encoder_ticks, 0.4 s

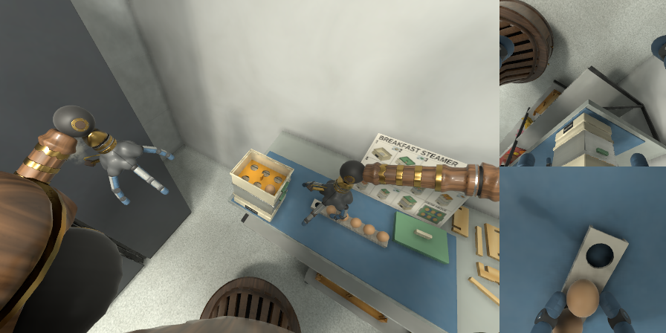R joints 49 87 -126 112 73 -58 111, 562 -239 875, 0 2 -100, 74 -68 -1, 164, tips 0 -142 158, 140 0 160, 1 42 180, -42 0 180. L joints -74 -61 97 130 83 -103 -94, 419 478 1095, 9 -26 -96, 44 88 -20, 195, tips 0 110 179, 110 0 179, 0 -110 179, -110 0 179. Torso joints 454. Base. Camera 108 18 1691, 59 13 -79, 22 -98 0
2601,3039,619,3319,2875,1392,3314,164,0,-142,158,140,0,160,1,42,180,-42,0,180,1204,1356,3154,3523,2998,874,983,195,0,110,179,110,0,179,0,-110,179,-110,0,179,454,0,0,2048

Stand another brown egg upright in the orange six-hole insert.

2601,3039,619,3319,2875,1392,3315,147,0,-142,158,140,0,161,-1,37,179,-35,1,179,1204,1356,3153,3523,2998,874,983,195,0,110,179,110,0,179,0,-110,179,-110,0,179,454,0,0,2048
